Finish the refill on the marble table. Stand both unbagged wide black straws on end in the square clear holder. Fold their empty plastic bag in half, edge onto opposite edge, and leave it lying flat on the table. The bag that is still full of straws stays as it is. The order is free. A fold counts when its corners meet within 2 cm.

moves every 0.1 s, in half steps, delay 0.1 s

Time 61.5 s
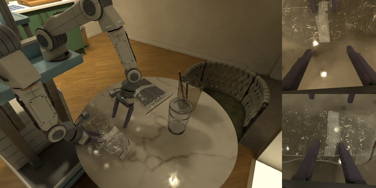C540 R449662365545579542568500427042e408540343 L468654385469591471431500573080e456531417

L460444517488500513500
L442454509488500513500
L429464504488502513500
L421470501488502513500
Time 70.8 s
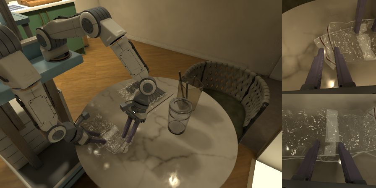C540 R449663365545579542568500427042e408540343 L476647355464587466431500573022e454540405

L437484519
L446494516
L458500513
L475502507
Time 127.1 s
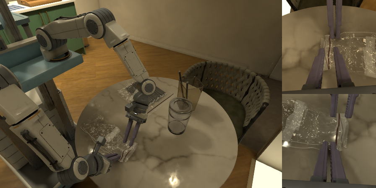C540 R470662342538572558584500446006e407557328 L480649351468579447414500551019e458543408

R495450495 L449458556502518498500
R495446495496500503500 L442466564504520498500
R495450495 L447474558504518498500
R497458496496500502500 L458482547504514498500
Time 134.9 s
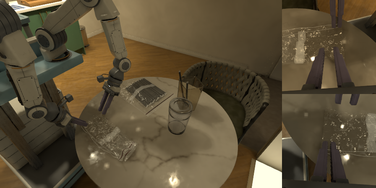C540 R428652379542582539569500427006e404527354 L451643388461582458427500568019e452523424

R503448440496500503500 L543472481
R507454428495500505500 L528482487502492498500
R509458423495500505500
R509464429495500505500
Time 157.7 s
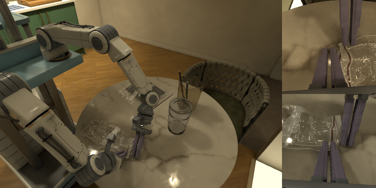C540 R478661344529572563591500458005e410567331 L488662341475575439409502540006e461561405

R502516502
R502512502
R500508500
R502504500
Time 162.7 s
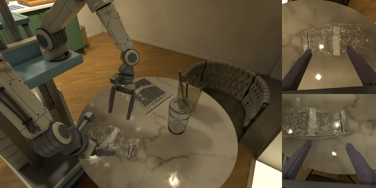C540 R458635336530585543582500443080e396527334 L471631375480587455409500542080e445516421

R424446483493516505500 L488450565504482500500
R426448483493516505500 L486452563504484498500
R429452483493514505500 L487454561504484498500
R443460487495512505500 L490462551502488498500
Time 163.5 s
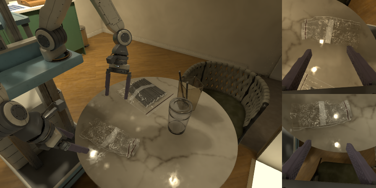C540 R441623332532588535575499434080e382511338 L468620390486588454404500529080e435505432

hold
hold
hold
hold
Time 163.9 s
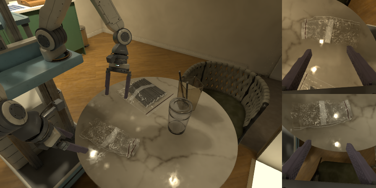C540 R441623332531588535575500434080e382511338 L468620390486588455404500529080e435505432

hold
hold
hold
hold
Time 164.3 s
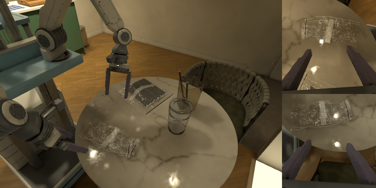C540 R441623332531588535575500434080e382511338 L468620390486588455404500529080e435505432

done
